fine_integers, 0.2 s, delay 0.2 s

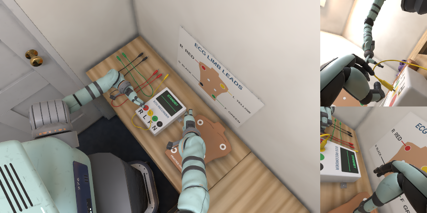R 453 198 152, 6 16 -99, 32 93 17, 81, tips 13 -10 103, 18 89 104, 3 90 105. L 293 336 100, 58 -60 -55, -18 57 -80, 10, tips 15 -23 91, 14 -55 92, 6 -37 63. Base. Camera 317 -25 1056, 5 34 -94, 97 -23 -3
45254,19835,15216,5075,30587,2646,8060,1261,-1035,10330,1782,8899,10428,340,8963,10528,29343,33586,9967,-6032,23396,-11243,1016,1454,-2329,9056,1441,-5549,9163,563,-3662,6252,0,0,0

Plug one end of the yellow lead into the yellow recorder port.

45252,19831,15211,5074,30591,2640,8060,1258,-1031,10331,1785,8896,10429,337,8960,10529,29242,33682,10343,-565,23304,-7961,998,1459,-2267,9045,1440,-5547,9157,563,-3668,6225,10,6,2
